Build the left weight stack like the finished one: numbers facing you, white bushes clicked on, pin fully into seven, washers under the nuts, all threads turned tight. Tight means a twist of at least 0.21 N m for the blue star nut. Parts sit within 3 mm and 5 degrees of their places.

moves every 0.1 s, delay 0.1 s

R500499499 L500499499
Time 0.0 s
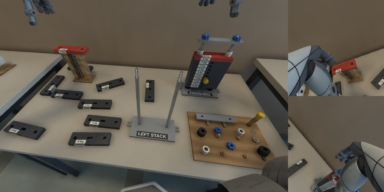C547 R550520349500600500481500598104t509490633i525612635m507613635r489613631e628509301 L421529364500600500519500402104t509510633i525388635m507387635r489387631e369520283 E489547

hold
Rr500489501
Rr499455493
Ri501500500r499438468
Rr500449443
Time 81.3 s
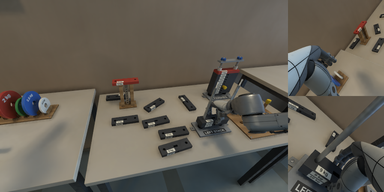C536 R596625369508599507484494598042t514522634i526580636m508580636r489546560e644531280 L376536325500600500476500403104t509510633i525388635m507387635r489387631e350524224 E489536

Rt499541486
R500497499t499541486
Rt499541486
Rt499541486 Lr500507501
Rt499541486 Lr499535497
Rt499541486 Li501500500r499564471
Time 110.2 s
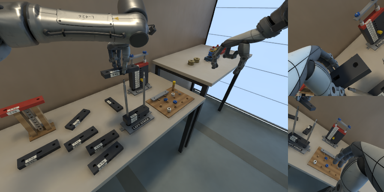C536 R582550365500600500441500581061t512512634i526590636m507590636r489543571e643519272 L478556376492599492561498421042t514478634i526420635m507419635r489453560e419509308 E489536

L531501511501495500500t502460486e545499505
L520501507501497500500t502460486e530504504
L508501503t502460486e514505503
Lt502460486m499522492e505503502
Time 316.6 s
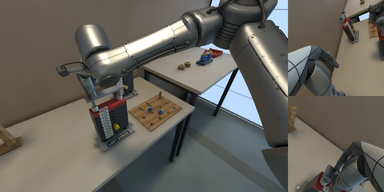C536 R450571346500600500434500575006t517535622i519566623m507548569r489546562e557507333 L376551325501600499476499403062t512488634i526410635m507410635r489457571e353519217 E489536

Rt500498500i500502500
Rt499495500i499507500m500500501
Rt499494500i499509501m500499505r500498504
Rt499495500i498509501m500500506r500499506
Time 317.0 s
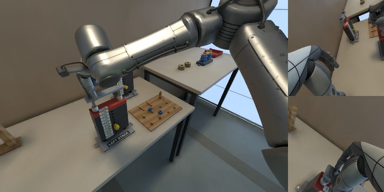C536 R450572346500600500434500575014t516530622i518572623m507548571r489546563e557507333 L376551325501600499476499403062t512488634i526410635m507410635r489457571e353519217 E489536

Ri499504501m500500507r500499506
Ri500499500m500499506r500499505
hold
R501494499r500499502
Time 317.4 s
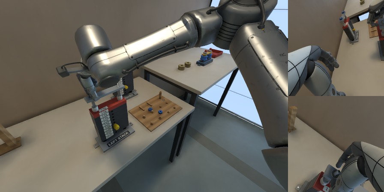C536 R450572346500600500434500575017t516528622i517575624m507547579r489544570e557507333 L376551325501600499476499403062t512488634i526410635m507410635r489457571e353519217 E489536

R501487499m500500501
R505483502500501500500
R512484507500502500500
R521487516500503500500e517494496
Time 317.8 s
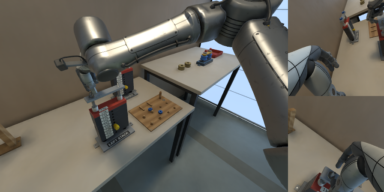C536 R451567347500600500435500576017t516528622i518574624m507547580r489543571e558505332 L376551325501600499476500403062t512488634i526410635m507410635r489457571e353519217 E489536

R532490527500505500500
R539492533500508500500
R543494536500509500500
R544495536500510500500
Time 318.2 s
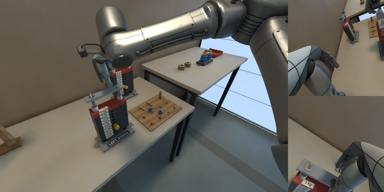C536 R464563358500600499442500581017t516527622i518574624m507547580r489543571e568504330 L376550325501600499476500403062t512488634i526410635m507410635r489457571e353519217 E489536

R544498537501511500500e527503496
R543503536501512499500
R543509535500513499500
R542516535500513500500
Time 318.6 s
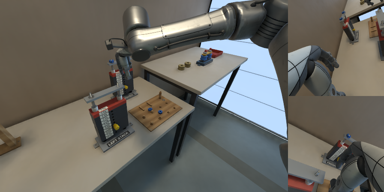C536 R482564374500600500455500590017t516527622i518574624m507547580r489543571e580505329 L376551325501600499476500403062t512488634i526410635m507410635r489457571e353519217 E489536

R540522534501514500500
R539526532501514500500e513516503
R537528531500514500500e510515503
R536531529500514500500
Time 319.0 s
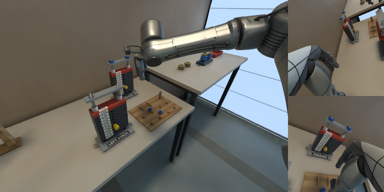C536 R500575390500600499476501597017t516527622i518574624m507547580r489543571e589513329 L376551325501600499476499403062t512488634i526410635m507410635r489457571e353519217 E489536

R535533529501515500500
R534535528501514500500
R534537528501514500500
R533538526501514499500e501522507
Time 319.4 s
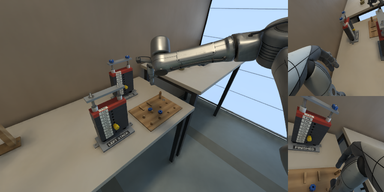C536 R514589402500600499497501600017t516527622i518574624m507547580r489543571e592522332 L376550325501600499476500403062t512488634i526410635m507410635r489457571e353519217 E489536

R532539526501514499500e498523508
R530539525501513500500e497524508
R529540525500512500500e496526508
R530541524500511500500e495527508
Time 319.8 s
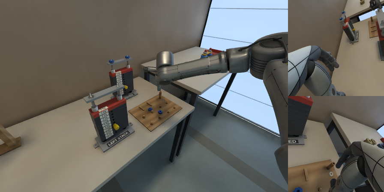C536 R525604412500600500514500599017t516527622i518574624m507547580r489543571e592529334 L376550325501600499476500403062t512488634i526410635m507410635r489457571e353519217 E489536

R530542524501510500500e494528508
R528541523501509500500
R525538521501508500500
R521531518501506500500
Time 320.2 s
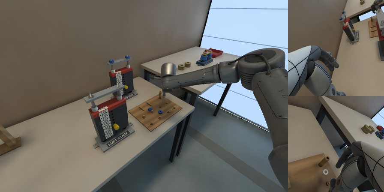C536 R538623423500600499529501596017t516527622i518574624m507547580r489543571e590543337 L376550325500600499476500403062t512488634i526410635m507410635r489457571e353519217 E489536

R516523513501504500500
R510513507501502500500
R504505502
hold
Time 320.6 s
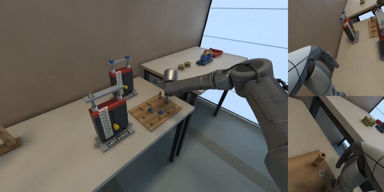C536 R543630427500600499533500594017t516527622i518574624m507547580r489543571e589548338 L376550325500600499476499403062t512488634i526410635m507410635r489457571e353519217 E489536

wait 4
R500499499
hold
hold
hold
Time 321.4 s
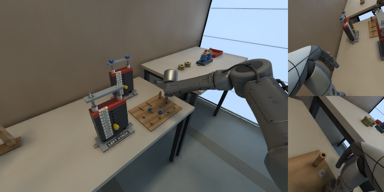C536 R543630427500600500533500595017t516527622i518574624m507547580r489543571e589548338 L376550325501600499476499403062t512488634i526410635m507410635r489457571e353519217 E489536

R496504502
R491509505
R489516505
R490520504501500500500e483516505
R494520502e485514505
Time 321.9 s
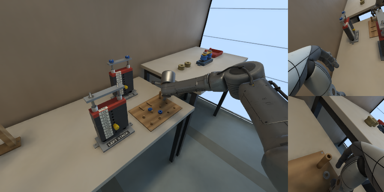C536 R539634429500600499533500595017t516527622i518574624m507547580r489543571e585551339 L376550325500600499476499403062t512488634i526410635m507410635r489457571e353519217 E489536

R499515501
R500508499
hold
hold
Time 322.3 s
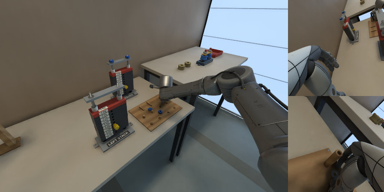C536 R538640430501600501533499595017t516527622i518574623m507547580r489543571e582555340 L376550325501600499476500403062t512488634i526410635m507410635r489457571e353519217 E489536

hold
Rt500501501i500499501
Rt500504501i500496501
Rt501505500
Rt501505500i501495500
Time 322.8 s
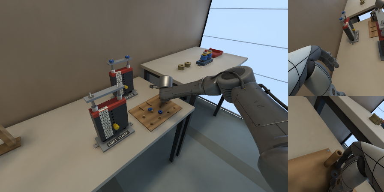C536 R538640430500600501533499595014t516530623i518572624m507547580r489543571e582555340 L376550325501600499476500403062t512488634i526410635m507410635r489457571e353519217 E489536

Rt501506500i501495500
Rt501505500i501495500
Rt501505500i500495500
Rt501505500i500496500
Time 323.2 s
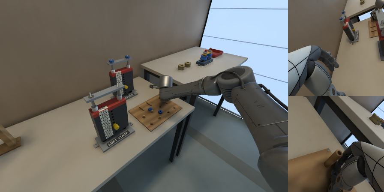C536 R538640430500600501533499595005t517536622i519567623m507547580r489543571e582555340 L376550325501600499476499403062t512488634i526410635m507410635r489457571e353519217 E489536

Rt500502499i500499499
Rt501505498i501496498m500500498r500500498
R502501499t500505498i501495498m500500496r500500497
R502497499t500505498r500500497
R502493499t500505498m500500497r500500497
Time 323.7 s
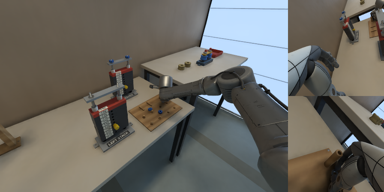C536 R538640430500600501533499595004t517537622i519567623m507547577r489543569e582555340 L376550325501600499476500403062t512488634i526410635m507410635r489457571e353519217 E489536

R501489499t500504499m500500497r500500497
R501487498t500503499i500497499m500500497r500501497
R499487495t500503499m500501498
R498487492500499500500t500503499
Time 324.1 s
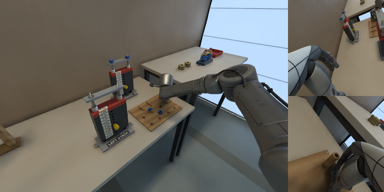C536 R538636430500600501533499594004t517537622i518567624m507547573r489544565e583552340 L376550325501600499476499403062t512488634i526410635m507410635r489457571e353519217 E489536

R496484486500497500500t500503499
R493480480500495500500
R489474471500493500500e514477494
R487469464499491500500
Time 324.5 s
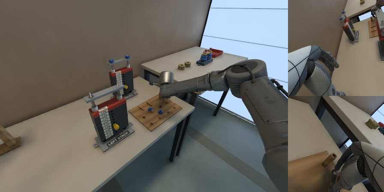C536 R535629423501600501528499596005t517537622i518568624m507548573r489544564e589545338 L376550325501600499476499403062t512488634i526410635m507410635r489457571e353519217 E489536

R485466460499489501500i501496498r500500501
R484466460499487501500t500504499i501495498
R484467461499486500500t500505499m500500499r500501499
R483466461499485500500t500505498i501494498m500500498
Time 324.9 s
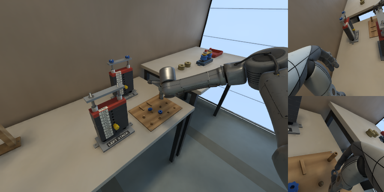C536 R529618409500600501514499599005t517537623i518567624m507548573r489544565e596537334 L376550325501600499476499403062t512488634i526410635m507410635r489457571e353519217 E489536

R481466462499485500500t500506498m500500498r500501498e509476490
R479465463499484500500t500506498m500500498e507475490
R476464466499483500500t500505498r500500499e502476492
R473464468499483500500
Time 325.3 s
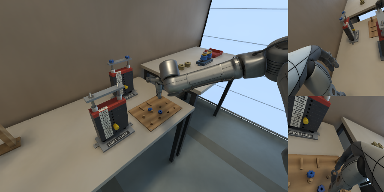C536 R520602392500600502490498599005t517537623i518567624m507548570r489546563e601525328 L376550325501600499476499403062t512488634i526410635m507410635r489457571e353519217 E489536

R471464470499484500500
R469464472499484500500
R467464476499484500500
R465464479499484500500t500505499i501495498e483478499
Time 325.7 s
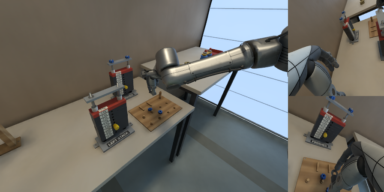C536 R509589382500600501470499595005t517537623i518567624m507548570r489545563e600519327 L376551325501600499476499403062t512488634i526410635m507410635r489457571e353519217 E489536

R464465481499485501500t500504499i501496498e480478500
R462465482499486501500t500504499m500500502r500500501
R461466483500487500500t500504499
R461468484500488500500t500504499m500500502r500499502
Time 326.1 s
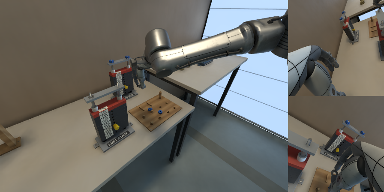C536 R494575374500600500450500586005t517537623i519567624m507548570r489545563e593510327 L376551325501600499476499403062t512488634i526410635m507410635r489457571e353519217 E489536

R462472485500490500500t500504499i500497499m500500502
R465477486500492501500e472488502
R474489489500494501500
R484499492500496501500
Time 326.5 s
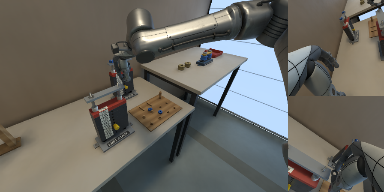C536 R476562367500600500436500577005t517537623i518567624m507548573r489544565e579503328 L376551325501600499476499403062t512488634i526410635m507410635r489457571e353519217 E489536

R493503496
hold
hold
hold
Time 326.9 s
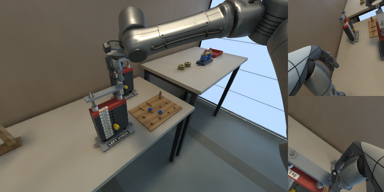C536 R472563366500600500435500576005t517537623i518567624m507548573r489544565e578504328 L376550325500600499476499403062t512488634i526410635m507410635r489457571e353519217 E489536

hold
R502500499
R502503499
R503507498
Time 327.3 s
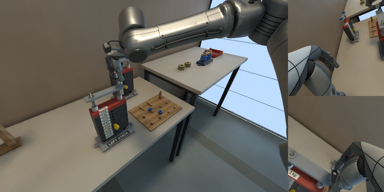C536 R473563366500600500435500576005t517537623i518567624m507548573r489544565e578504329 L376550325501600499476500403062t512488634i526410635m507410635r489457571e353519217 E489536

R503510498t500504498r500500501
R503511499
R502512499t500503499
R501513499t500503499
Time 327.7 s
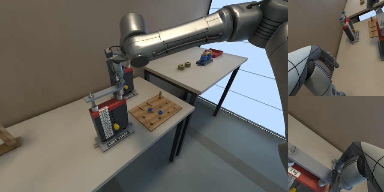C536 R473567366500600500435500576005t517537623i518567624m507548573r489544565e578506329 L376550325501600499476499403062t512488634i526410635m507410635r489457571e353519217 E489536

R501510499
R501504499
hold
Rt499504499
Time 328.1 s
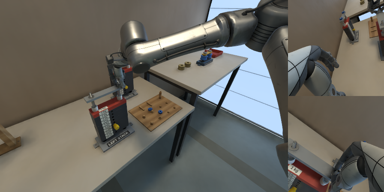C536 R473571366499600500435500576005t517537623i518567624m507548573r489545566e578508331 L376550325501600499476500403062t512488634i526410635m507410635r489457571e353519217 E489536

Rt500504499i501496499
Rt500502499i501498499
Rt500500499i499500500
Rt500499500i500501500
Ri500501500
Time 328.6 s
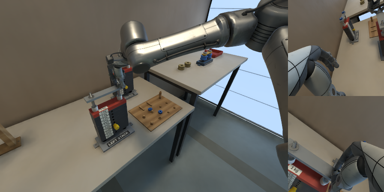C536 R473571366499600500435500576005t517536622i518567623m507548573r489545566e578508331 L376550325501600499476499403062t512488634i526410635m507410635r489457571e353519217 E489536

Rt500499500i500502500
Rt500498500i500503500
Rt499493500i499507500
R501500499t498489500i498509501m500499503r500499503
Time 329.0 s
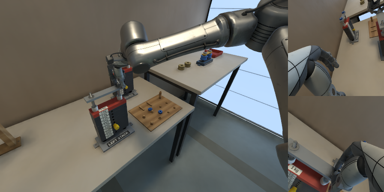C536 R473571366500600500435500576007t517535622i519569623m507548573r489545566e578508331 L376550325501600499476499403062t512488634i526410635m507410635r489457571e353519217 E489536

Rt498490500i498509501m500499505r500499504
Rt499496500i499502500m500500505r500499504
Rt500501500i500497500r500500503
Rm500500502
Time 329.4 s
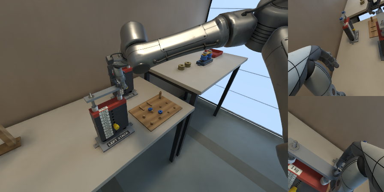C536 R473572366500600500435500576020t516526622i517576623m507547579r489543570e578508331 L376550325501600499476499403062t512488634i526410635m507410635r489457571e353519217 E489536

R502495499t500502500
R502488499i500499500
R501482499e498489495
R501481499
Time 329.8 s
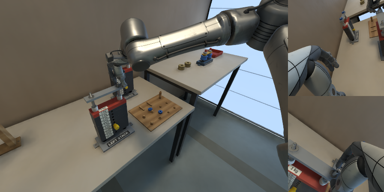C536 R473568365499600500435500576017t516527622i517574624m507547580r489544571e578506329 L376550325501600499476499403062t512488634i526410635m507410635r489457571e353519217 E489536

R501485499
hold
hold
hold
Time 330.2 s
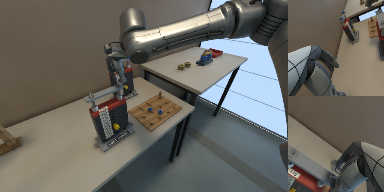C536 R473564366500600500435500576017t516527622i517574624m507547580r489544571e578504328 L376550325501600499476499403062t512488634i526410635m507410635r489457571e353519217 E489536

hold
hold
hold
R502499499
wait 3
Rt500499501i500501502m500500501
Rt498494506i500510508m499501512
Rt496481512i502524512m498514536
